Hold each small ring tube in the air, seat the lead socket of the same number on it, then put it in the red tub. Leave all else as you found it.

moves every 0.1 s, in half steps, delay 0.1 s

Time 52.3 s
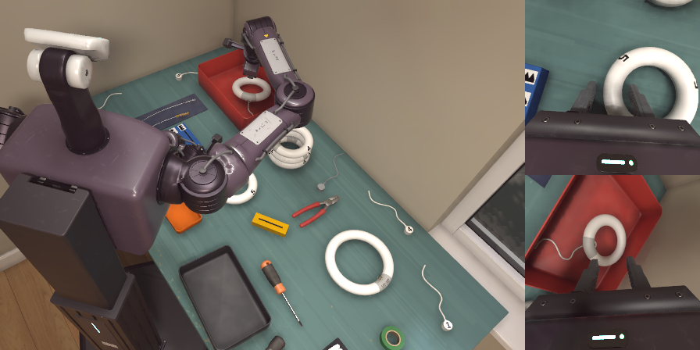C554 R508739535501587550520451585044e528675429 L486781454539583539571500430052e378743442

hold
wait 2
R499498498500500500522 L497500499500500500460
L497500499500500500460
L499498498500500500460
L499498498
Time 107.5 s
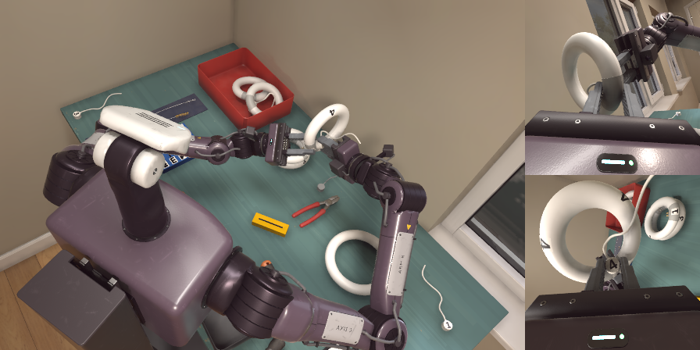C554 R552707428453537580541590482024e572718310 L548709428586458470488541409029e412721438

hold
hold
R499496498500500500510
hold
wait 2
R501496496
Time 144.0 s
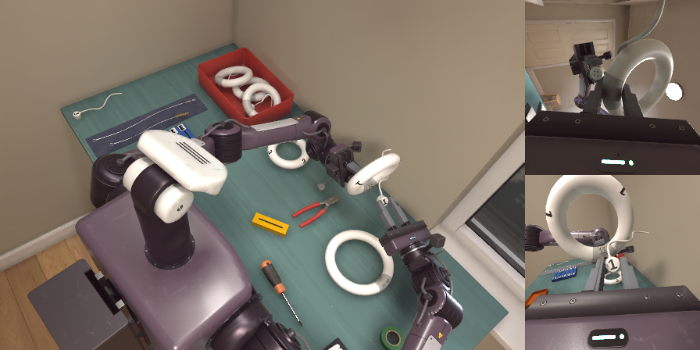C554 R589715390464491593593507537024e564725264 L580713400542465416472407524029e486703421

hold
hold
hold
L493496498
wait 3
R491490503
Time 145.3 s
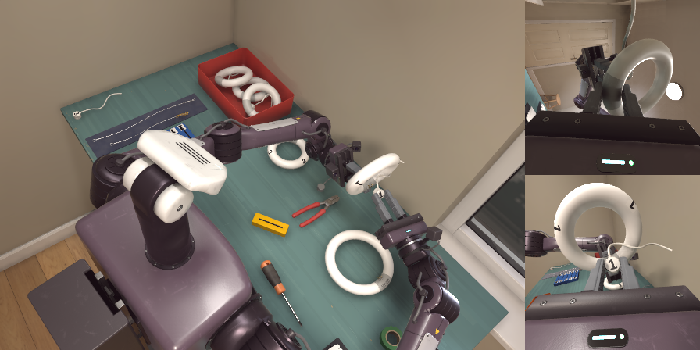C554 R584708392463490592592507537024e564725265 L580713400542465416472407524029e486703421

R485496512
R491502510
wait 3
R496498499
hold
R495500504500498500500
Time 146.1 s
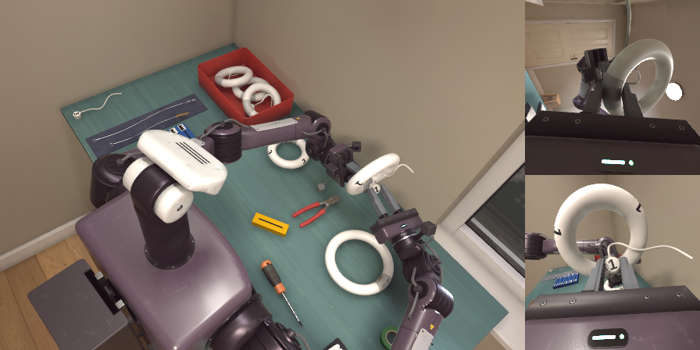C554 R582708395464489593593506537024e563727266 L580713400542465416472407524029e486703421

R494500506
R494502506
R493504504
R492504507
R491506510 L494496496
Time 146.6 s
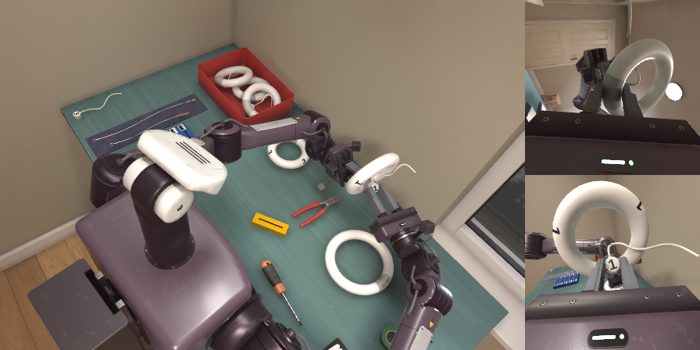C554 R582709396463489592592506538024e564727267 L580713400543465417472407524029e486703422

R489510512
R489512517
R486514520
R486516520
R485516518
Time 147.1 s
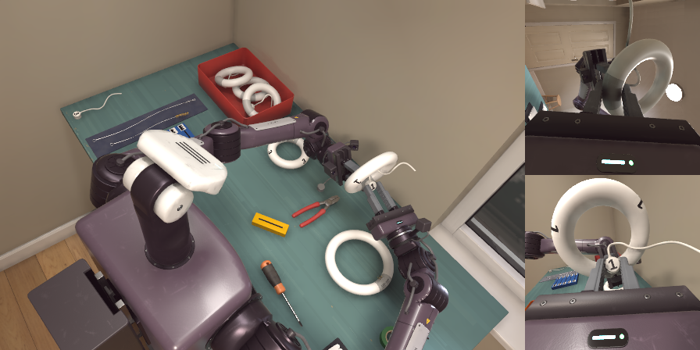C554 R581710399463488592592506538024e564728269 L579714402544466417472407524029e485703422

R486514515
hold
R490508508
R495500498
R499492490
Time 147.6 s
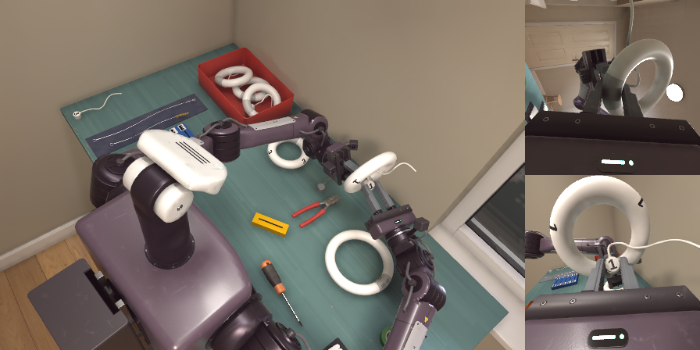C554 R581711399463488592592506538024e564728269 L579714402543466417472407524029e485704422

R502488487
R502490487
R499492492
hold
hold
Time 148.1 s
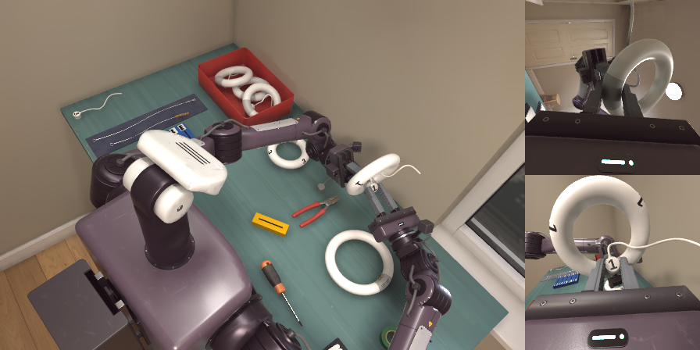C554 R581709397463489592592507538024e564727268 L580713399542465416472407525029e486703421

R497496499500500500510
hold
hold
hold
R497498497
R503500484
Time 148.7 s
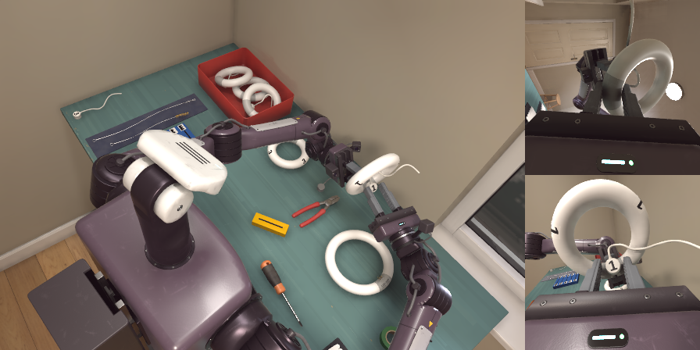C554 R582709397463489592592507538034e564727268 L580713400543465416472407524029e486703421

R510502467
R513504457e495498479
R514504459e493498479
R508500474
hold
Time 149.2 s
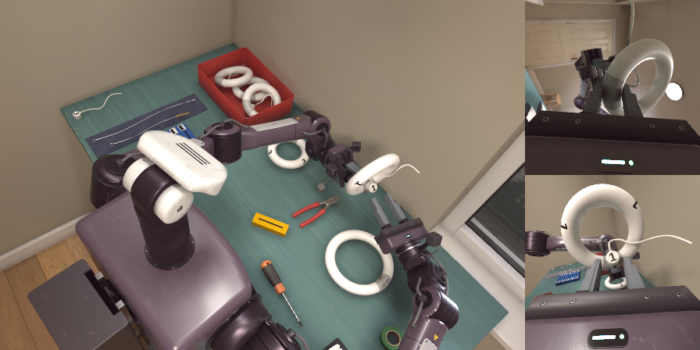C554 R585710388463489592592507537034e562726262 L580713400542465416472407524029e486704421

R496498499
hold
hold
B501505502
B503514508
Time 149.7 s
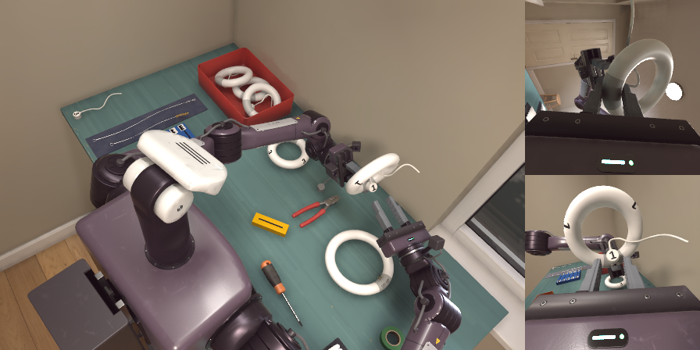C554 R585710387463489592592507538034e562725261 L580713400543465416472407524029e486703422

B506525515
B509536521
B511546526
B512554531
B513559534
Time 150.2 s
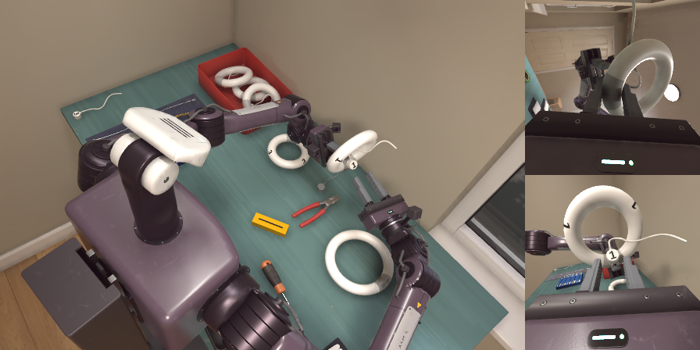C554 R573710409458489590590507543034e558726282 L567713421548465419471407523029e471703437

B513562535
B513563536
B513562536
B513559535
B512554531
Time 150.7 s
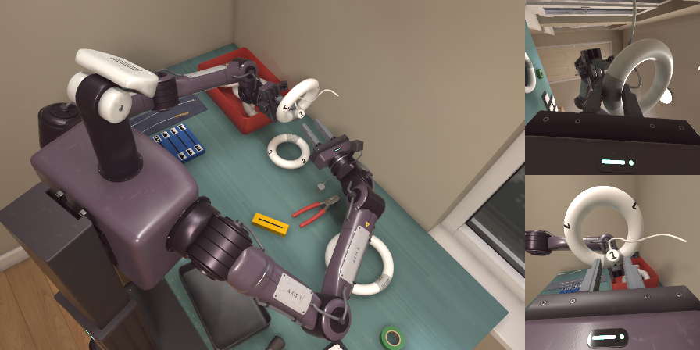C554 R542710453446489583583507555034e544725324 L534713464558465426468407519029e437703467

B511547527
B509537522
B506527516
R504500492 B503516509
hold
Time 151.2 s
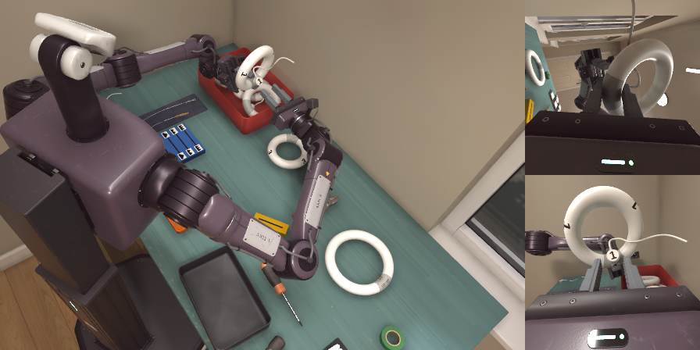C554 R516710482438489578578507563034e531725353 L507713493565465432466407516029e411703485

hold
hold
hold
hold
hold
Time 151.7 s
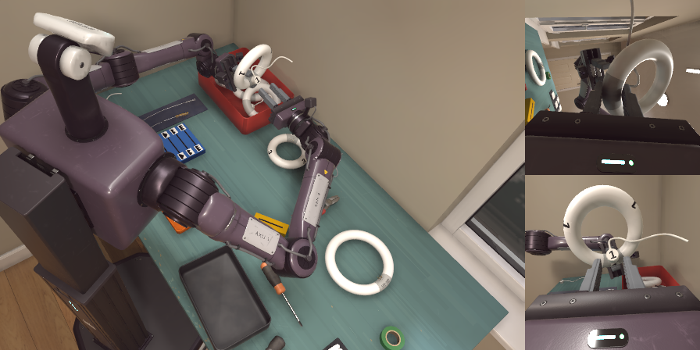C554 R516710482438489577577507563034e530725355 L507713493565465432466407515029e410703486

hold
hold
R495500498 L498494501503498501500
R493502498497502499500 L497492510508496504500e494492506
R487504498494506496500 L499486522513494508500e487486511
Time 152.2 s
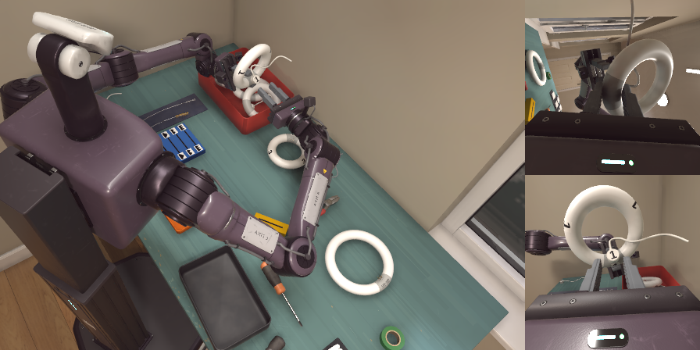C554 R515710482438489577577507563034e530726355 L506713493566466433466407514029e410703486

R484504497492508494500 L502480531519492512500e484478514
R482506496490508495500 L504476537526488514500e484470516
R482510496490508495500 L507474544529486517500
R480510496490510495500 L507474546529486517500
R480512496490510495500 L506474549529486517500
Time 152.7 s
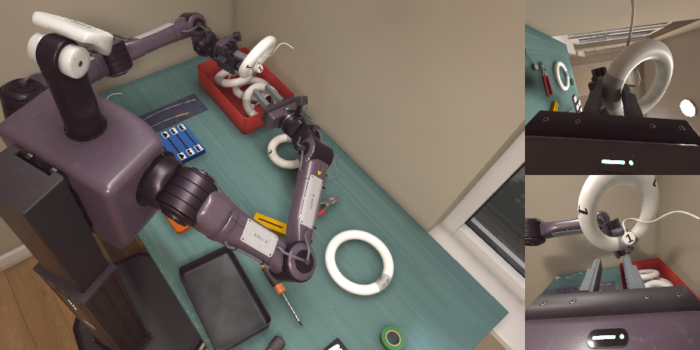C554 R511712482443498582582508557034e529725351 L508708503574488434478403493029e405696490

R480510496489510493500 L506476547529486517500
R480510496489510493500 L504474549529486517500
R480510496489510493500 L503480546529484517500
R480510496490508495500 L499488540529484517500
R480510496490508495500 L493506534529486517500
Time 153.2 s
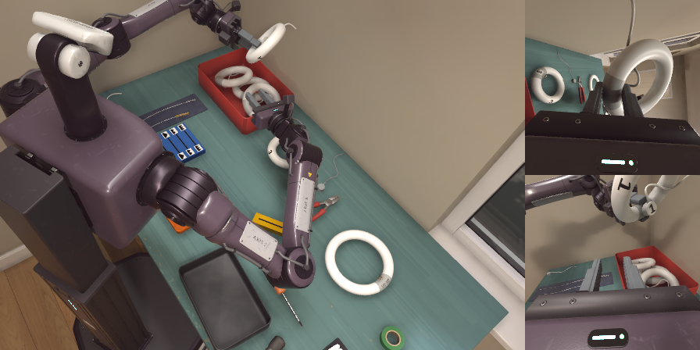C554 R506716481451509587587509548034e528725347 L511703517582519445497407463029e406682492

R482512496489510493500 L486524526530486519500
R485512493489510493500 L479540518527486518500
R490514489489510493500 L475546515529488517500
R500516487487510494500 L473548514529488517500
R511520482488510496500 L475548513529486517500
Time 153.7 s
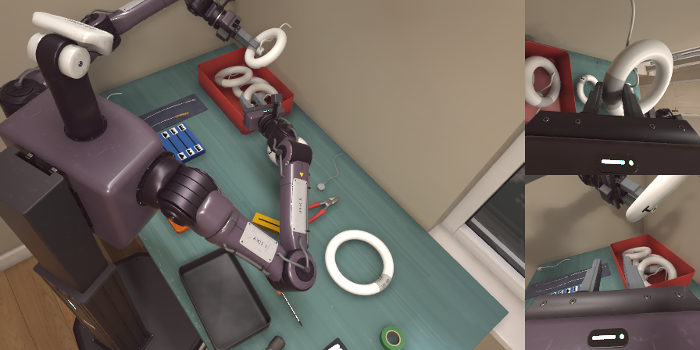C554 R503719480460521589592509539034e529723344 L508710525582546465518422440029e397683495

R519522476490510495500 L475550515529486517500e465528504
R525524474489510493500 L475548515529486517500e473524503
R525524474489508493500 L474548517529486517500
R526524476490508495500 L474548517527486518500
R522522478490510495500 L475542515524488515500
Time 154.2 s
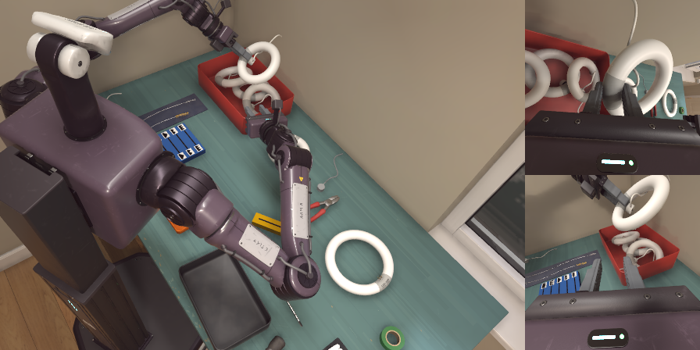C554 R509727474470533589595507529034e529717337 L501726531574567495541450424029e385691497

R519518481492508494500 L479536512522490514500e491516499
R512512485494506496500 L484524510516492509500
R508508491 L491514505510496505500
R502502495 L494504502
hold
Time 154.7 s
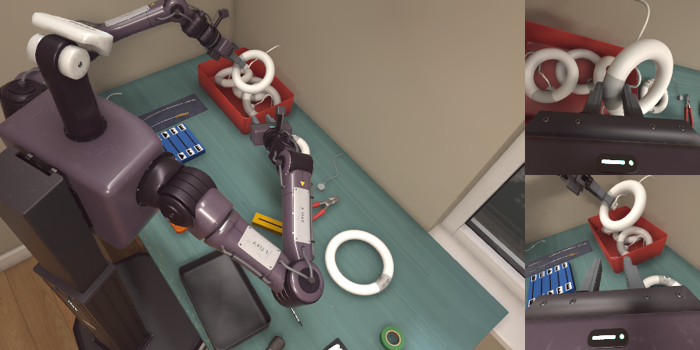C554 R514731470476539589597506523034e529714333 L498733534567573511550466421029e383693497

L497498497500500500500
hold
L497500499
L496512501
L494530502
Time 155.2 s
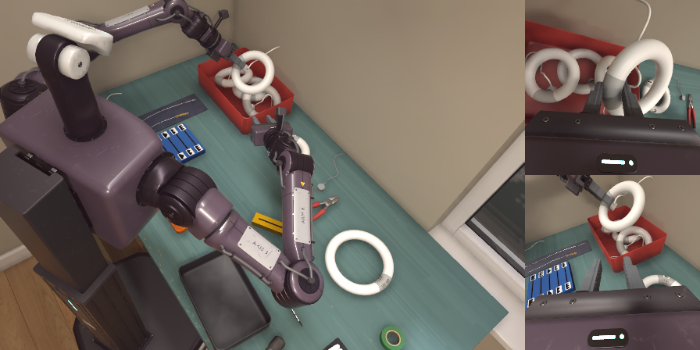C554 R514731470476539589597506523034e529714333 L498734534567574511550466420029e383693497

L492556503
L491578505
L492586507
L493584504
L494568496
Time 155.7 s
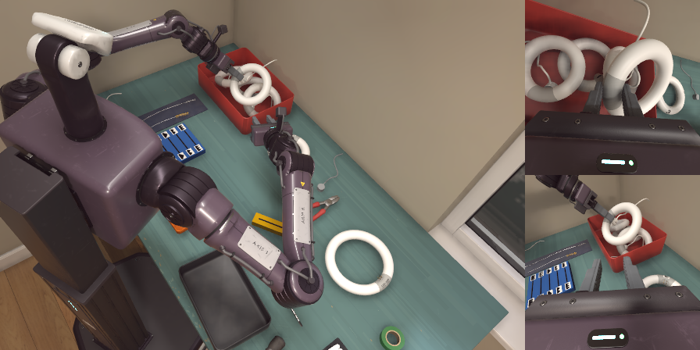C554 R514731470476539589597506523034e529714333 L496751535567574511550466421029e382700496

L494552487
L494536483
L494526483
L495518487
L497512491
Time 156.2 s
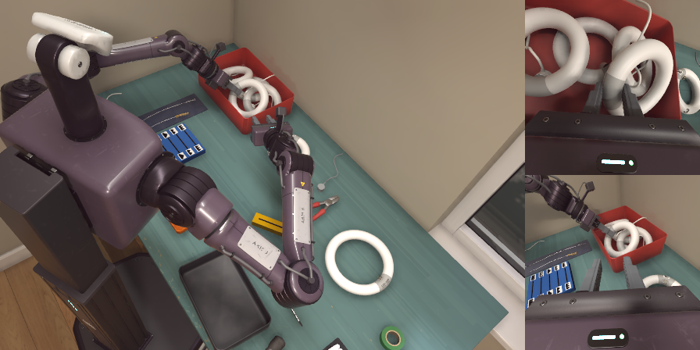C554 R513731470476539589597506523034e529714333 L495765532567574511550466421029e380707494

L498504494
hold
hold
hold
hold
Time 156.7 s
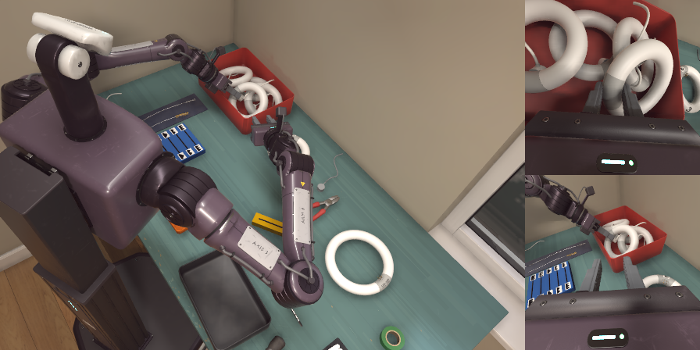C554 R514731470476539589597506523034e529714333 L495766531567573511550466420029e380708494

hold
L498498501
hold
L498498501
hold
hold
L497496499500500500514
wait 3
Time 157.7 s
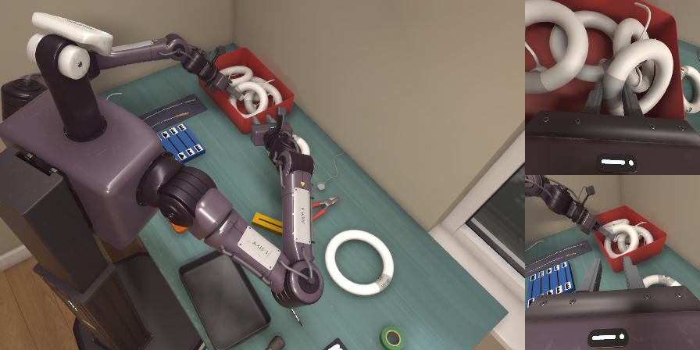C554 R514731470476539589597506523034e529714333 L495766532567574511550466420029e380708494

hold
hold
hold
L495496498
L490490497
L486478496
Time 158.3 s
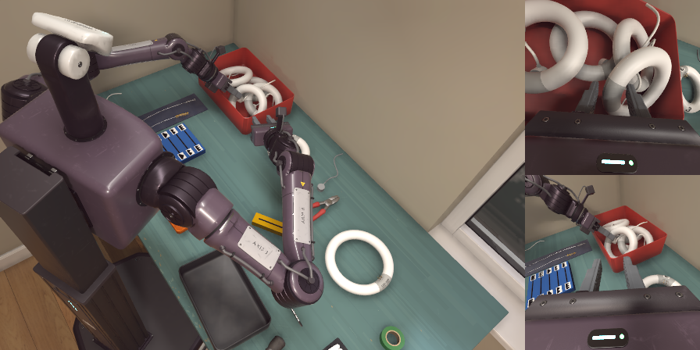C554 R514731470476539589597506523034e529714333 L495766532567574511550466420043e380708494

L485462499
L490440497
L495422498
L497412499
L497414499
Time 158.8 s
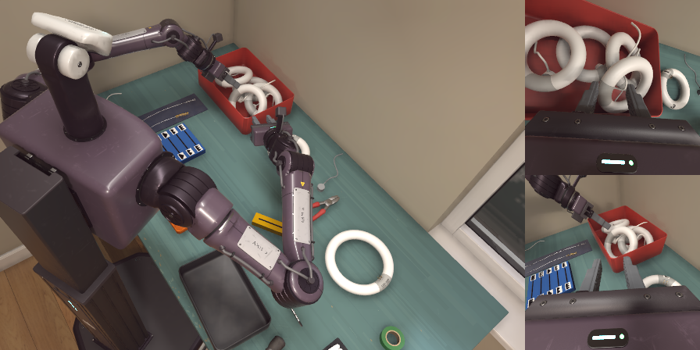C554 R514731470476539589597506523034e529714333 L493748532567573511550466421043e377701496

L497434497
L497456499
L497478499
hold
hold
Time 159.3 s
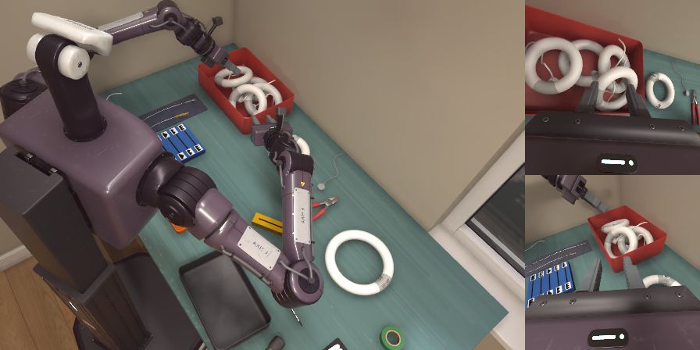C554 R514731470476539589597506523034e529714333 L493738531567574511550466421043e377697497

R501498496497502499500 L506498494502502499509
R503496490496502499500 L518498483502504499500
R506494485494502500500 L535498467504508501500
R510496480491504499500 L551498453507512502500
R515494476489506499500 L565496442509514501500
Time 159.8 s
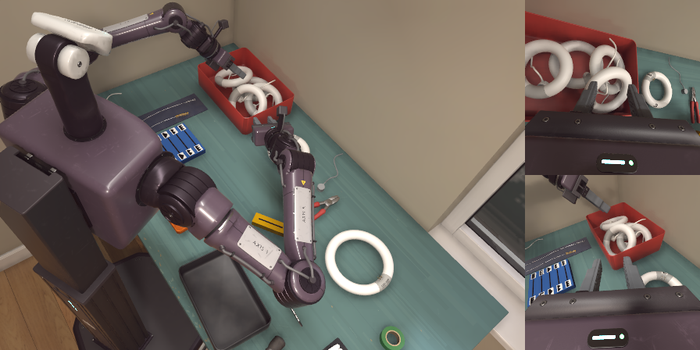C554 R515730468478543588598507521034e530711332 L501738525567574509546469417052e383696497

R514492474487506498500 L573496437511516501500
R514490474487506498500 L576498433511516501500
R516492471487508498500 L572498433511516501500
R516492471487508498500 L562506428511518501500
R514492472487506498500 L552512423513518500500
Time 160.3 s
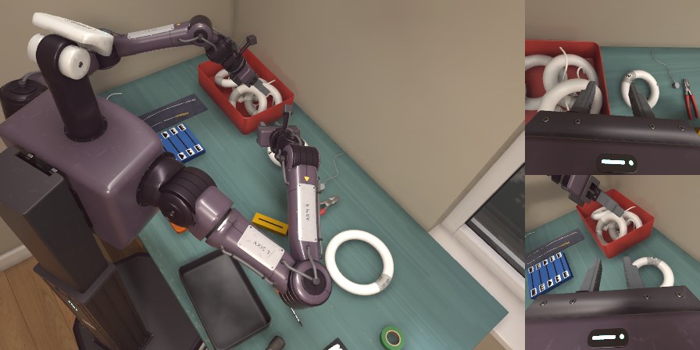C554 R520729461484553583599508514034e532705330 L519738509567574507534477409052e397695494

R514490472487506498500 L537524417513520500500
R514490472487506498500 L524532411513520500500
R514492472487506498500 L517538407513522500500
R514492472487506498500 L513542409513522502500
R514492474487506498500 L513546415513520502500
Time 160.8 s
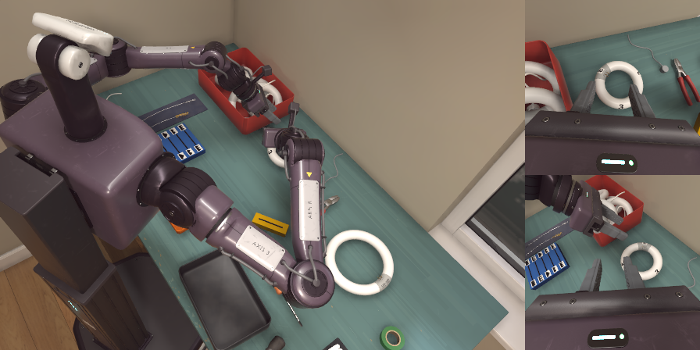C554 R524727454489563577599508507034e532702329 L528747485568573502515489402052e405698490

R514490474485506499500 L513550421511518501500
R516490471485506499500 L513558434508516499500
R514492472487506498500 L514566449506512500500
R512492475489506499500 L513566464504508501500
R510492480489506499500 L511558475504506501500
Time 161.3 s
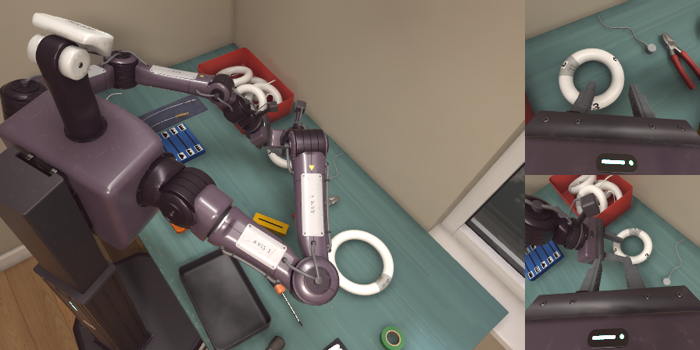C554 R529725447494572569600508500034e534697329 L533763467567574499501498400052e411704485

R507494485493504498500 L506540485
R503498490496502499500 L501524489502502499500
R498498494 L500510494
hold
hold
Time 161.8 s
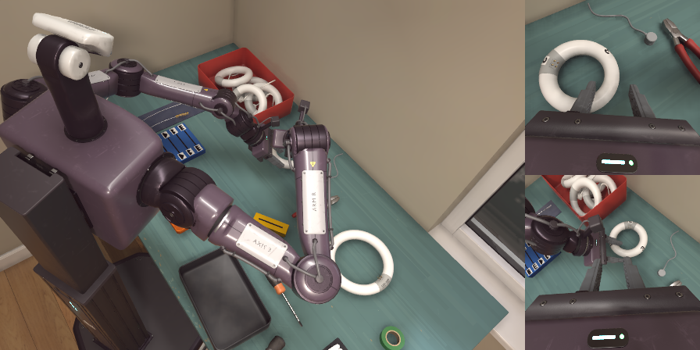C554 R531724444496576565600508497034e535695330 L534772464567574499498500400052e414708481

hold
L503504501
L509510501
L515518499
L521524499
R497498499 L523526499
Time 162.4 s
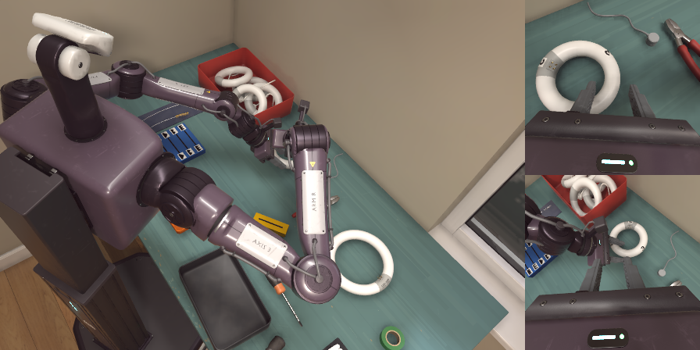C554 R531724444496576565600508497034e535695330 L537774464567574499498500400052e417708479

L523522499
L517518500
L511512501
L503506501
hold
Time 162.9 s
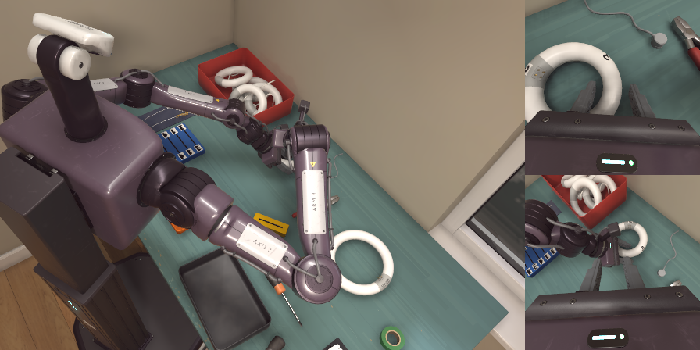C554 R531724444496576565600508497034e535695330 L543780464567574499498500400052e423710473

L497498499
hold
R497498499500500500531 L497498499500500500460
L497498499500500500460
L497498499500500500460
hold
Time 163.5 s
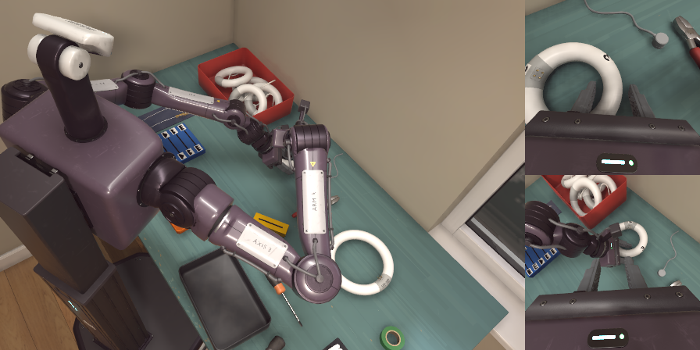C554 R531724444496576565600508497045e535694330 L543781464567574499498500400043e423710473

L496496499500500500464
hold
hold
R500494500502500499500 L497490499
R503488501505498502500 L497480499
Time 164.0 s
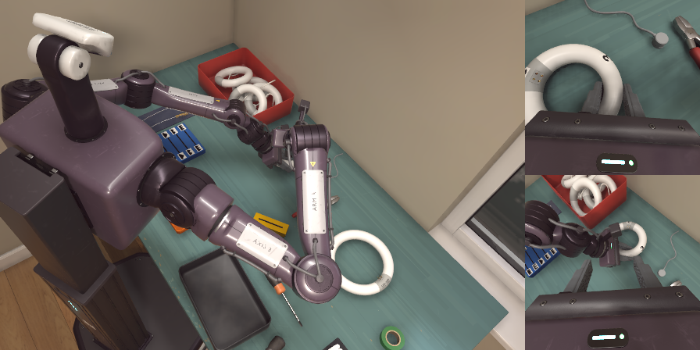C554 R531724444496576565600508497065e535694330 L543781464567575499498500400032e423710473

R506480506511494507500 L496462499499500498500
R510472511516492509500 L496444499497500497500
R513466514518492511500 L489430504492504496500
R514460516521492512500 L481422507487506492500
R515458518523490511500 L474416511481510488500
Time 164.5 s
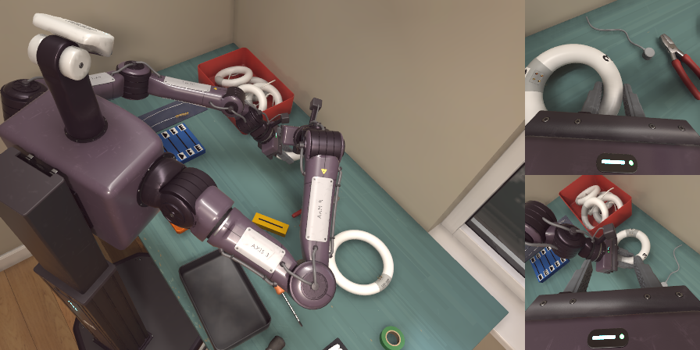C554 R535717447486566574599515505065e533701329 L542767465569573494496496400032e420706477

R516458516523490511500 L468414511475512483500
R518458515522490514500 L464412512473512482500
R518458515522490514500 L462412513472514480500
R515460514524490513500 L464410512472514480500
R513460513524490513500 L462412513472514480500
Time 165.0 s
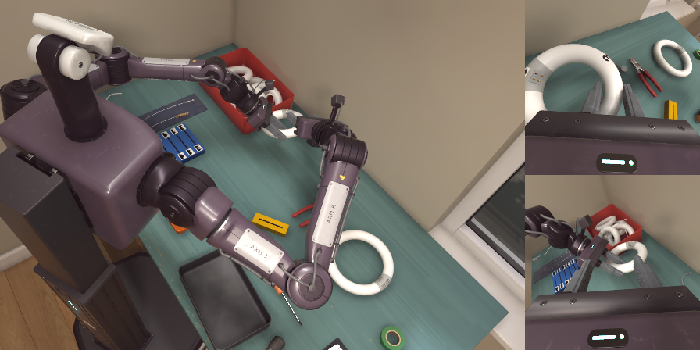C554 R540706452472546584595525518065e532704331 L533744468577557471483474405032e405704488

R505466509522490514500 L462412511472514480500
R496472506522490514500 L461414509470514481500
R484482501524490513500 L460420501471514483500
R476488498524490513500 L459428493473514482500e475520500
R473490496522490514500 L458432483472514480500
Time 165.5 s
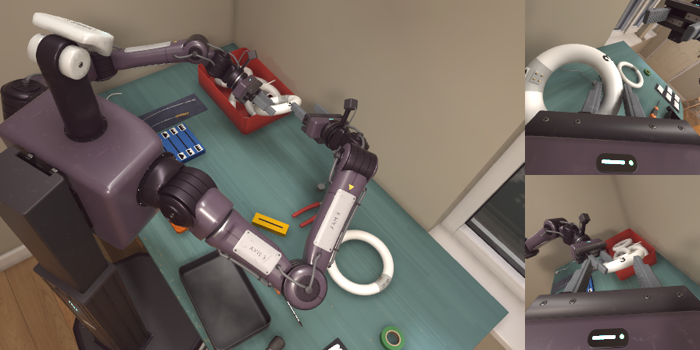C554 R540699454459523588589531533065e531710332 L523721470579532449466454418032e393705492

R473490496522490514500 L458438476470514481500
R473490495524490513500 L458440476470514481500
R473492495523490511500 L455438475472514480500
R473490496521490512500 L455438475472514480500
R473490495522490514500 L455440475472514480500
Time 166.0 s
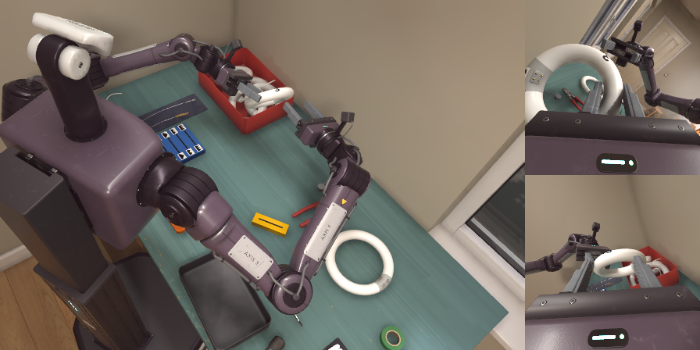C554 R534697453449499586581532548065e525721334 L512704464575502434447442438032e385713491

R475490494524490513500 L456440477472514480500
R475492494522490514500 L456440477472514480500
R475490494522490514500 L454438478470514481500
R477490493524490513500 L454438476470514481500
R477492493524490513500 L454440478472514480500
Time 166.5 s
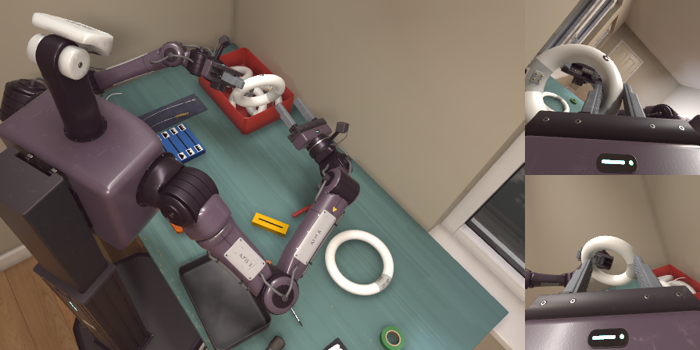C554 R527694452443472577571530564065e518732338 L499687458562468429429439465032e381725484

R477492493522490514500 L455442480473512482500
R477492493518490511500 L457446481475512483500
R481490494518492509500 L463454483478510484500
R485494494513494506500 L473468490483508489500
R490496497508496504500 L483480493491504492500
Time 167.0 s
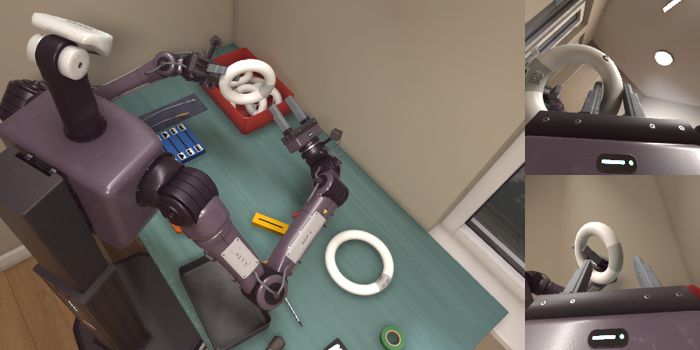C554 R522693451441455567563525573065e514737341 L490674454550446432419444485032e381734477

R493498498 L490490497496502495500
hold
hold
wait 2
R489494506499500503500
R480490515499500504500
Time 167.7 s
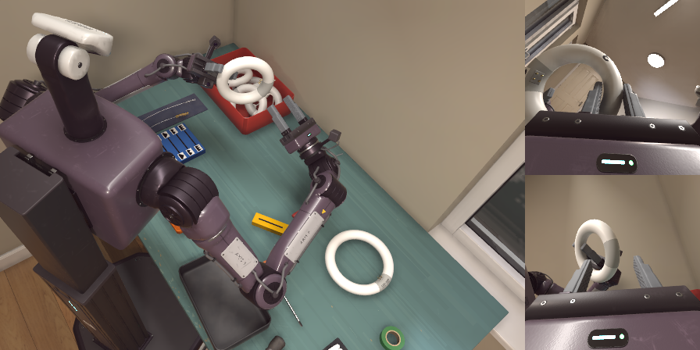C554 R521693451440453565562524574065e513739342 L489673453548443433417445488032e381735475

R471484525499500504500
R466480529498500505500
R467480528
R472480524
R479484520
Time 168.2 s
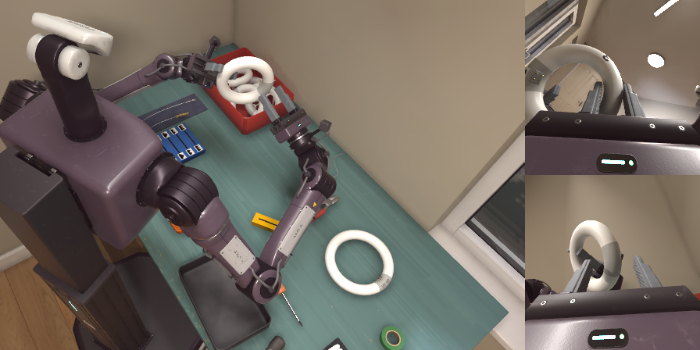C554 R515689457442451566561528574065e511742347 L489673454548443433417445488032e381735475

R486488513500500500500
R489492506
hold
hold
hold
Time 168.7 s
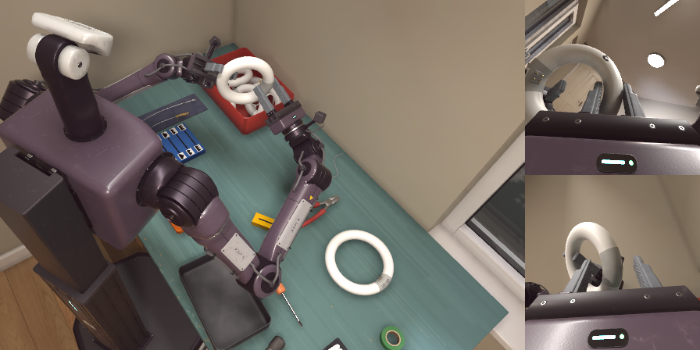C554 R512686461442451565561528574065e511742350 L489673453548443433417445488032e381735475

R497498499500500500460
R497498499500500500460
R497498499500500500460
R496498499500500500460
R496498499500500500460
R497500499500500500469
